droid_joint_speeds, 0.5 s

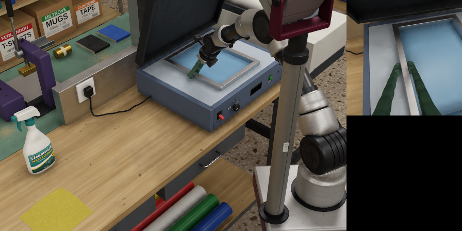R joints -25 43 6 87 -7 16 -10, 675 356 141, 47 30 -83, 67 -73 12, 19. Torso joints 247. Camera -1001 439 1274, 78 0 -63, -2 -100 -3

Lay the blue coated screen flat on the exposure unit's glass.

[-0.01, 0.01, -0.01, -0.02, 0.00, 0.03, 0.01, 0.57, 0.000]
